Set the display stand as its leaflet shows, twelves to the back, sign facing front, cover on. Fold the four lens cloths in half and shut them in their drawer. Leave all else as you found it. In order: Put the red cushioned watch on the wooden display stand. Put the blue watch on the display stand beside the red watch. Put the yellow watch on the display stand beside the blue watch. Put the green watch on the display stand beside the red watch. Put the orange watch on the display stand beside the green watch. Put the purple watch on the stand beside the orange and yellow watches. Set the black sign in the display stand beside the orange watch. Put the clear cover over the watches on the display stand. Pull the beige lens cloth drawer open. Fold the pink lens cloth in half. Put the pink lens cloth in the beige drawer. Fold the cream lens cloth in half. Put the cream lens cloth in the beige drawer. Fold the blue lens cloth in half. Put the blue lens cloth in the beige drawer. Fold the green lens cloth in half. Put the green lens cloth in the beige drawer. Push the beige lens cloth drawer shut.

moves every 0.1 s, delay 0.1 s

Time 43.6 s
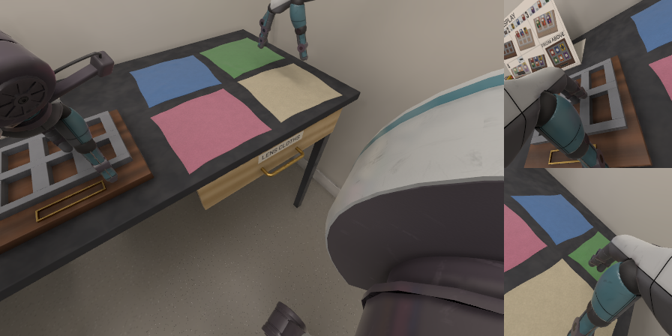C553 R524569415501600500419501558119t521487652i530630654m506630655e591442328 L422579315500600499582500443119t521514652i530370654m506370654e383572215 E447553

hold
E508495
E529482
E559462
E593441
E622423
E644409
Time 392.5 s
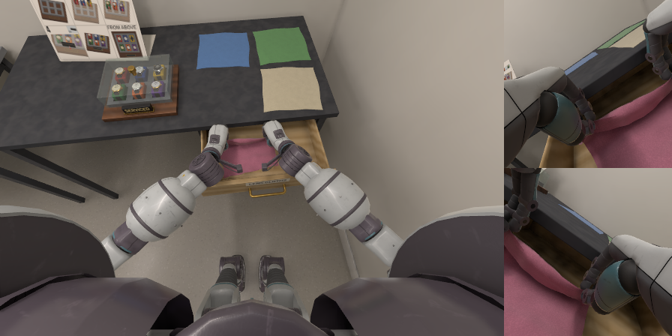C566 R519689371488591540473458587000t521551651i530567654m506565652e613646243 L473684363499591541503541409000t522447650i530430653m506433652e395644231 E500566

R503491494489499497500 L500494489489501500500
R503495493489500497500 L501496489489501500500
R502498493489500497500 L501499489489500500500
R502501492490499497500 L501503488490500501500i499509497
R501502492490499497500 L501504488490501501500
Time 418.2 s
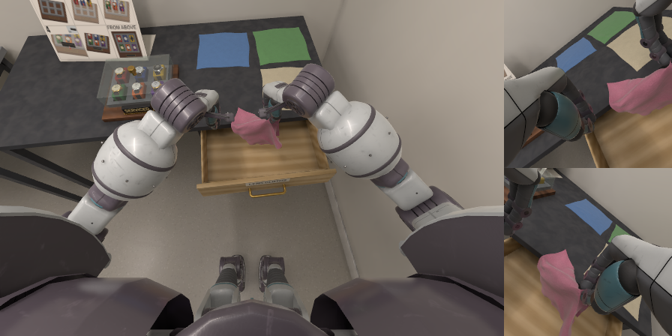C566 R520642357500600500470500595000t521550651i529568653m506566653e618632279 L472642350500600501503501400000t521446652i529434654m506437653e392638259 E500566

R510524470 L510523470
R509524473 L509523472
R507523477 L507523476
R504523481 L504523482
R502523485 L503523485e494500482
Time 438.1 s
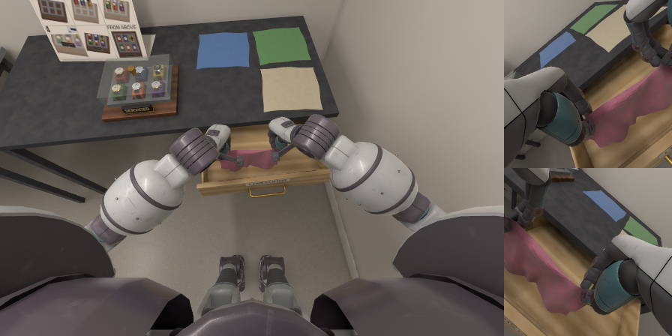C566 R525660342499600500463499593000t521550651i529568653m506567653e631631258 L479660335500600501496501400000t522449651i529430654m506431653e390641241 E500566

R498503522507500502500 L495502522508500499500
R498503527508500503500 L495502526509500499500
R498503527509500503500 L495503527509500499500e495497502
R498503527510500503500 L495502527510500499500e496497502
R498505526510500503500 L495503526510500499500e497498499
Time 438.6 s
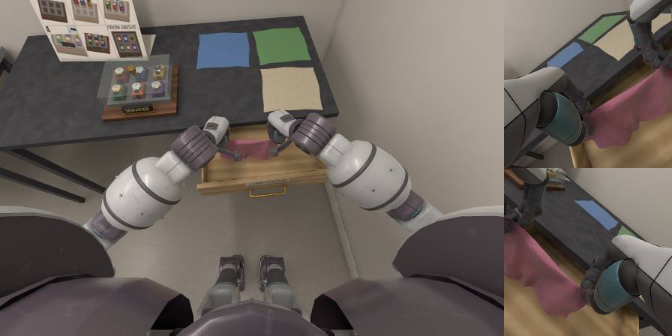C566 R523661353495599512464487592000t521550651i529568653m506567653e629633259 L477660347501599513495513401000t522449651i529430654m506431653e389640242 E500566

R499506524510500503500 L495504524511500499500e498500495
R499507521511500503500 L495507521512500499500e499500491
R499510519511500504500 L496509519512500499500e500502489
R499509519511500504500 L496508519512499499500e502502489
R500511516509500503500 L497510515510499499500e503503489
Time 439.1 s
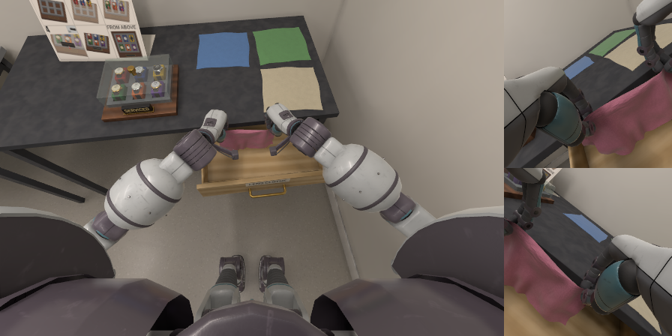C566 R521664365489595528465470589000t521550651i529568653m506567653e626636256 L474663359502595531496531405000t522449651i529430654m506431653e388640240 E500566

R500511512508500502500 L497511511508500500500e503503490
R501514506 L498514504
R501514501 L499513500
R502512497 L500511495500500500500
R502513493499500499500 L501511490498500500500
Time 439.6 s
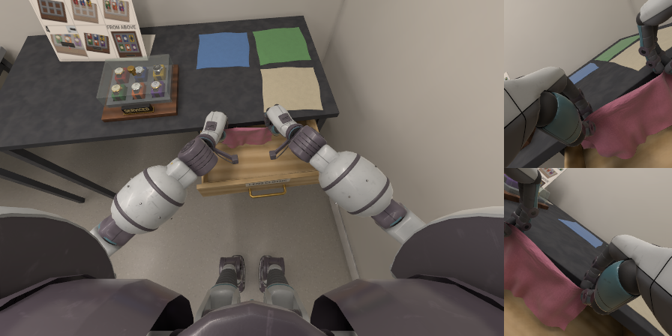C566 R520670370485592537466460585000t521550651i529568653m506567653e623639251 L474669364502591540496540409000t522449651i529430654m506432653e390641236 E500566

R503511488497500499500e505497494 L502510484496500500500
R504510483496500498500e507496493 L502509481495500500500
R504509480496500498500e507496491 L502509480495500500500
R504511479495500498500e506497491 L502510479495500500500
R504509481495501498500e506497493 L502510480494500501500
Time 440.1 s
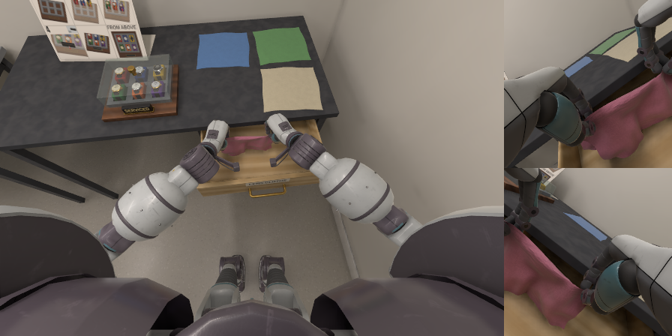C566 R522676364487593533466464587000t522550651i529568653m506567653e625638248 L475674356502594535496535406000t522449651i529430654m506432653e390641232 E500566

R504511481494500497500 L502512481493500501500
R503513482493500497500 L502513483492500501500
R503513483493500497500 L502513483492500500500
R503514483492500497500 L502514484492500501500
R503515484492500497500 L502515485492500501500
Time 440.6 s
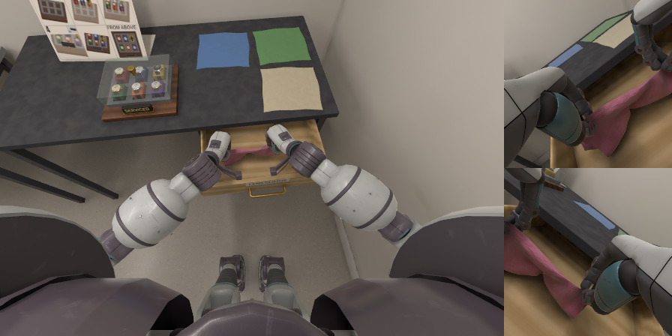C566 R523681354491597523465475590000t522550651i529568653m506567653e627637245 L477680346501597523496523403000t522449651i529430654m506432653e390641229 E500566

R503515486492500497500 L502515487491500501500
R503515487492500496500 L502516487491500500500e500500504
R503515488492500497500 L501515488492500500500
R502515488492500497500 L501515489492500501500
R502514489493500497500 L501513491493500501500
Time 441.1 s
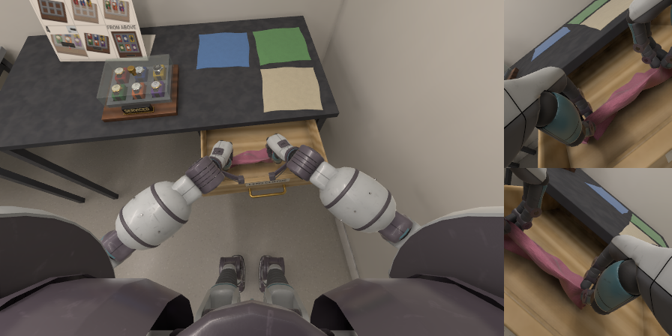C566 R525689346496599510464489592000t522550651i529568653m506567653e628636245 L478688338501600509496509401000t522449651i529430654m506432653e391642229 E500566

R502513491493500497500 L501512492494500500500
R502512492494500498500 L500512493494500500500
R502510494495500498500 L500511494495500501500
R501508495496500498500 L500508496496500501500
R501505498 L500506497
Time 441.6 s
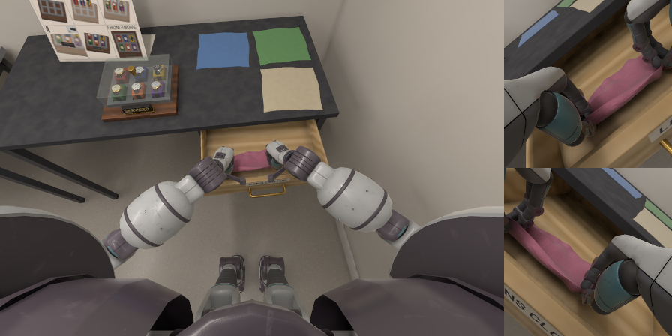C566 R526695340500600499463501593000t522550651i529568653m506567653e627637247 L479694334500600499496499400000t522449651i529430654m506432653e392643230 E500566

R501502499499500499500
hold
L499500499
R501501500
hold
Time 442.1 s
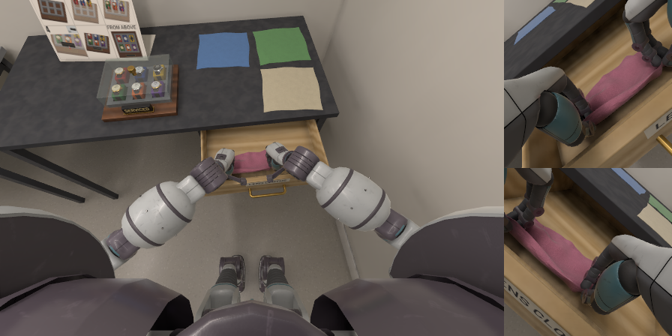C566 R526696340501600497464503593000t522550651i529568653m506567653e626637247 L479696333500600497496497400000t522449651i529430654m506432653e393643230 E500566

hold
R501501501 L499501501
Rt501509497i500493498m500499500 Lt500492497i500508497m500502499
R501501502t501500500i500499500m500503501 L499501501t499501500i500502499m500498500
Rt500493502i500505501m500507502 L499501501t499508502i500497501m500495502
R501501501i500504501m500505502 L499501501t499508502m500496501
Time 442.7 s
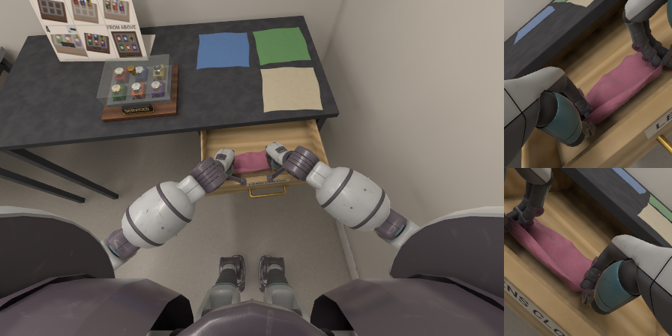C566 R526697340501600497464503593000t522550652i530569654m506568653e626637247 L479696333500600497496497400000t522450651i529430654m506431653e393643230 E500566

R500501501t499491502i500507501m500506501 L500500502t499510502i501494501m500494501
R499500502t500497500i500502500m500501500 L500499502t500503500i500498500m500499500
R499498502t500496500i500504500m500504500 L500499502t500504500i500496500m500496500
R499497502t500500499i501500500m499500500 L500498502t501500500i500499500m500499500
R500492501499500500500t500497500i500503500m500503500 L500493501499500500500t500504500i500496500m500496500
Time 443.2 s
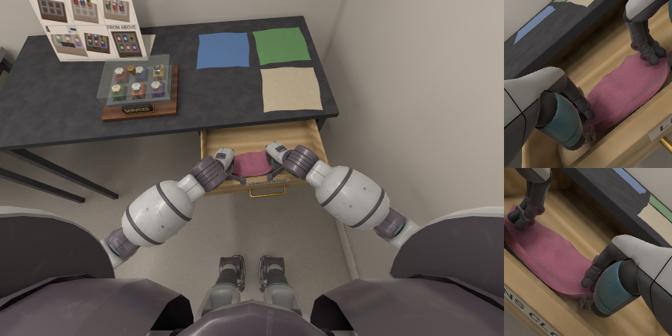C566 R526697341501600497463503593013t521541653i529575655m506575655e626637248 L478696334500600497496497400014t521459653i530425655m506425654e393643230 E500566

R500486501t500499500i500501500m500501500 L500487500t500501500i500499500m500499500
R500479500499500500500t500495500i500504500m500505500e505494509 L500480500499500500500t500504500i500496500m500496500e496497508
R500475499498500499500t500498500i500501500m500501500 L500476499498500500500t500501500i500499500m500499500
R500471500t500496500i500504500m500504500 L500472500498500500500t500504500i500496500m500496500
R499471501t500499500i500501500m500501500 L500473501t500501500i500499500m500499500
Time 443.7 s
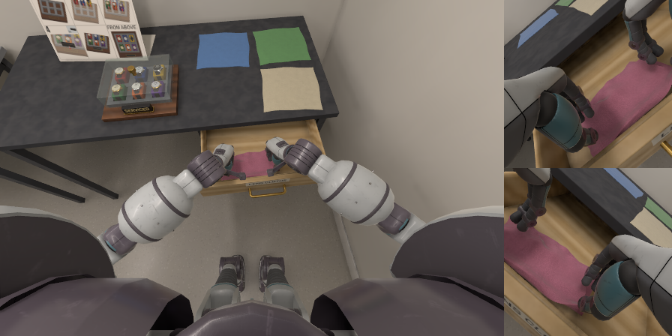C566 R526689341502600496464505593021t521537653i530579655m506579655e628636252 L478688334500600495496495400022t521463653i530421655m506420655e391642233 E500566

R499467506500500500500t500496500i500504500m500505500 L499468505500500500500t500504500i500496500m500496500
R499462512501500501500t500499500i500501500m500501500 L499464509502500500500t500501500i500499500m500499500
R498460515502500501500t500496500i500504500m500504500 L498461512503500500500t500504500i500496500m500496500e497496519
R498462515503500501500t500499500i500501500m500501500 L498462513503500500500t500501500i500499500m500499500
R498468512503500501500t500495500i500504500m500504500 L498468512503500500500t500504500i500496500m500496500
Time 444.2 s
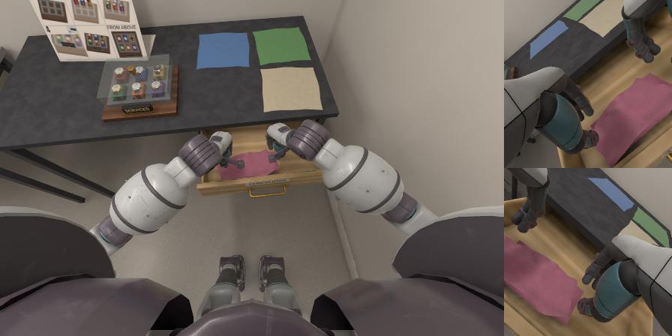C566 R525671345501600497463503593028t521534653i530582655m506583655e628634258 L478671337500600497496497400029t521467653i530417655m506417655e391641240 E500566

R499478509502500501500t501495500i500505500m500504500 L499478508t500505500i500496500m500496500
R499489504i500504500 L499489503
Rt500498500 L500496501
R500499500
hold
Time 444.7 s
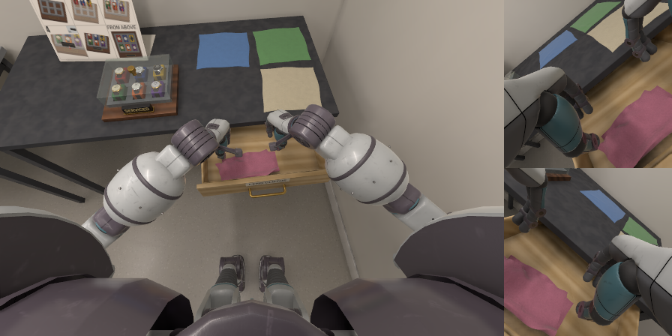C566 R524661349500600500463500593039t521528653i530588655m506588655e627633263 L477661341500600500496500400040t521472653i530412655m506412655e391640245 E500566

R500501501
R498506503502501501500
R496511507505501501500t500502500i500498500m500498500
R493520512508502502500t500503500
R490527517511502504500t501508499i500495499m500497499e490511483
